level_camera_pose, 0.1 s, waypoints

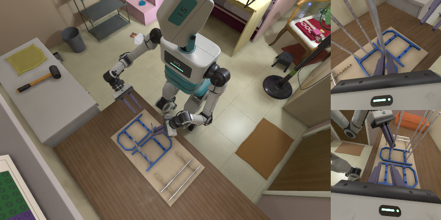R -173 989 467, 58 59 -56, -69 0 -72, 34. L -64 1028 320, -69 72 -11, -16 0 99, 8. Base. Camera 1162, 1 91 42, 100 -1 0
R457747367558559444431500428034 L484757330431572489484500599008 B500500500

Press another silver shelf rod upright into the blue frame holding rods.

L484761330432573489484500599000
